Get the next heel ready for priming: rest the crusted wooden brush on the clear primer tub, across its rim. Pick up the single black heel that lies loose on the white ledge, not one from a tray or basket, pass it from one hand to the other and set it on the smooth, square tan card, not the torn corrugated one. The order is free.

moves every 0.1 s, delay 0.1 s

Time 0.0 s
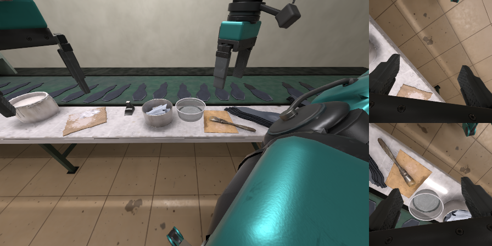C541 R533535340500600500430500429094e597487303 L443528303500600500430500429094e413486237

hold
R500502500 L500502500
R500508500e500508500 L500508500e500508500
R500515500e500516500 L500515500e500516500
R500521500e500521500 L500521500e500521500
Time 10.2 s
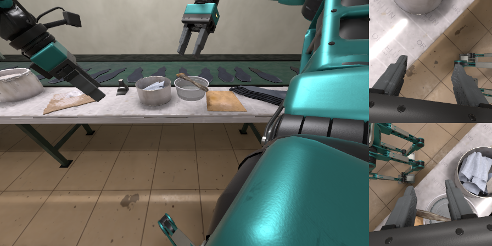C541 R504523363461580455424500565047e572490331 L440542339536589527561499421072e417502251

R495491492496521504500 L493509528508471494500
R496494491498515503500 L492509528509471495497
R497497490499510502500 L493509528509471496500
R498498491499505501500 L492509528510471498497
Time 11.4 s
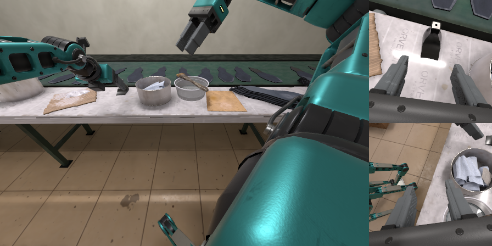C541 R501518356441574469454500589047e586500327 L431554374495570572600499508069e431508261

hold
L499502504503500500500
L499505509507500501500
R500500500 L499508513511500501500e495513501
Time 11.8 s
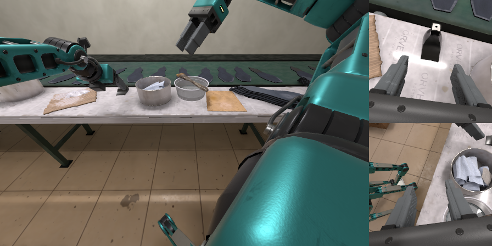C541 R501518356441574469454500589047e586500327 L431555375494568573600500508069e431509261

L499510515513500501500e495517502
L498510516514500501500e499518504
L499509517514501501500e504519505
L500509516512501501500e507521504
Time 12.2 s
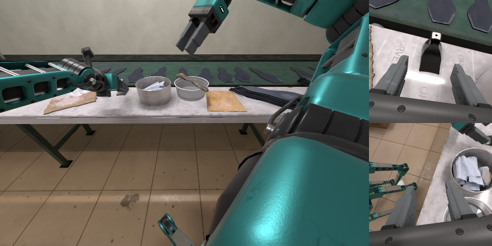C541 R501518356441574469454500589047e586500327 L430559381493553584600500508069e430516262

L499508514510500501500e509523506
L500507511507500500500e509521504
L500505509504500500500e509520504
Re500501501 L501502507e509521503
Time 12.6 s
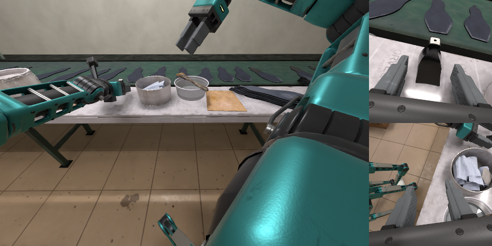C541 R501518356441574469454500589047e586500327 L430562387494540591600500507069e433525265

L499503504e506521503
L497504501
hold
L500500501
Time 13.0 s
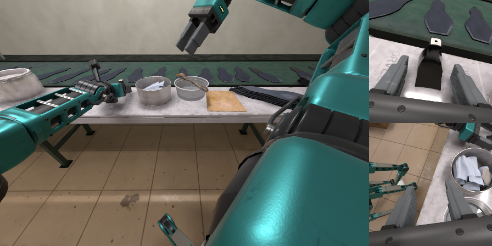C541 R501518356441574469454500589047e586501327 L430564389494539592600500507069e436533265

L500499500500500500460
L500500500500500500460
L499499500500500500460
L501500500500500500460
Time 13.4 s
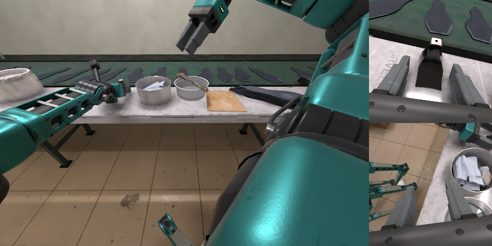C541 R501518356441574469454500589047e586501327 L430564389494539592600500507060e436533265

L500500500500500500460
L500500500500500500460
L500500500500500500490
L500500500500500500490
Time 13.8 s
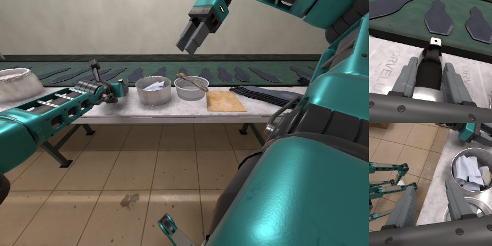C541 R501518356441574469454500589047e586501327 L430564389494539592600500507041e436533266

L500500500500500500490
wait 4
L500488498
L500474496
L501460492
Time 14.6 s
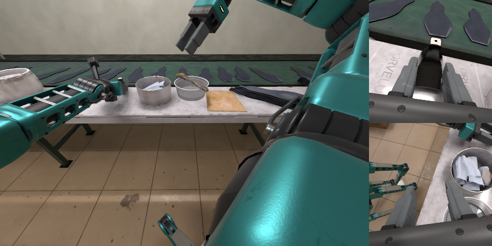C541 R501518356441574469454500589047e586501327 L430560389494539592600500507041e435531265

L505451489500502500500
L518451482500510500500
L534459476499519500500
L548476472499526500500
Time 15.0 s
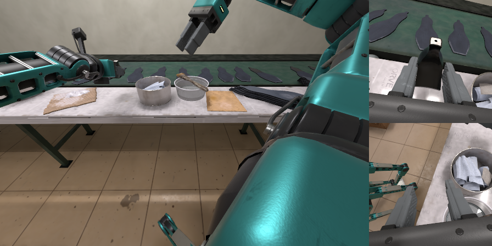C541 R501518356441574469454500589047e586501327 L435540382503539592600500497041e425517260

L558491469500532500500
L561499468500534499500
L561500467501534499500
L561500466501534499500
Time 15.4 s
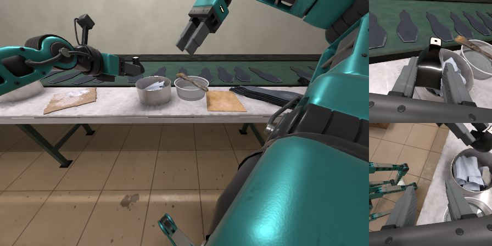C541 R501518356441574469454500589047e586501327 L460536368543540581588500453041e415520254

L558500466500534499500
L549500471500529499500
L538501478501522499500
L528501483500516500500
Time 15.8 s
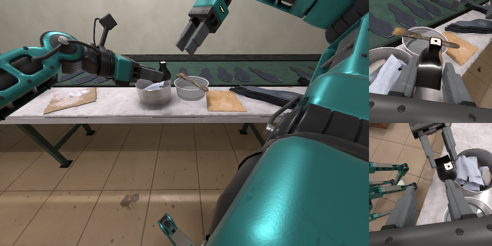C541 R501518356441574469454500589047e586501327 L483535355575539554558500419041e418530257

L520501488500511500500
L510500494500506500500
hold
L500500500
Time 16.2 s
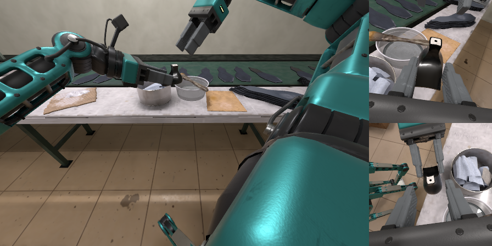C541 R501518356441574469454500589047e586501327 L490536350581539543546500411041e422532259

hold
R499501499
R496505498
R492510496
R488515494
R486517493
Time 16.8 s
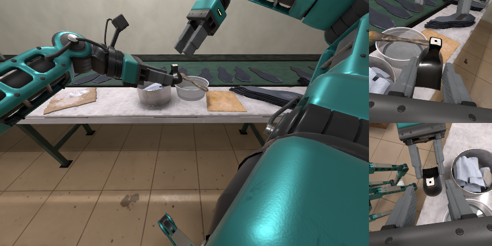C541 R499521355441574469454500589047e586501327 L490536350581539543546500411041e422532259

R489514494
R492511495
R494508497
R495505498
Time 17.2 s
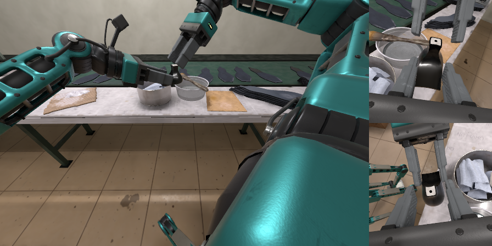C541 R494527353441574469454500589047e586502328 L490536350581539543547500411041e422532259

R498502499
hold
R500500500500500500460
R500500500500500500460
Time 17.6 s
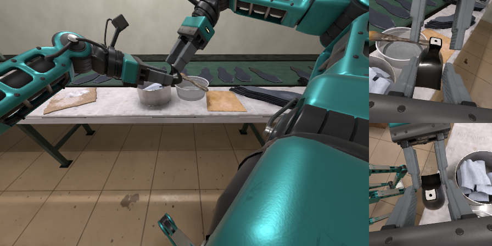C541 R493528352441574469454500589047e585502328 L490536350581539543547500411041e422532259

R500500500500500500460
R500500500500500500464
hold
hold
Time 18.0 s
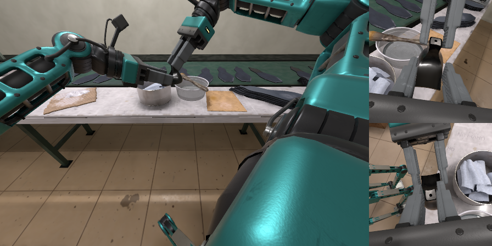C541 R493528352441574469454500589019e585502328 L490536350581539543547500412041e422532259

hold
hold
L500500500500501500523
hold
hold
